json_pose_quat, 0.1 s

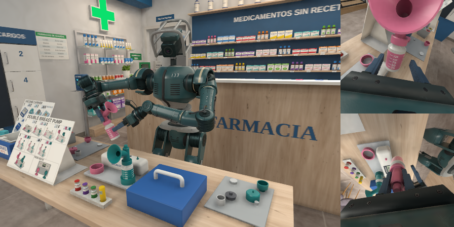R 425 -205 254, -15 38 -91, -98 -15 10, 27. L 395 -146 204, 34 -79 -52, -92 -39 0, 70. Base. Camera 1165 629 522, -84 -49 -23, -50 87 -2
{"right": {"position": [0.425, -0.205, 0.254], "rotation": [0.097, -0.734, 0.646, 0.185], "gripper": 0.027}, "left": {"position": [0.395, -0.146, 0.204], "rotation": [0.269, 0.726, -0.481, 0.411], "gripper": 0.070}, "base": [0.000, 0.000, 0.000]}

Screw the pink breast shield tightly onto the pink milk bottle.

{"right": {"position": [0.448, -0.215, 0.264], "rotation": [0.122, -0.853, 0.485, 0.147], "gripper": 0.001}, "left": {"position": [0.391, -0.135, 0.212]}}
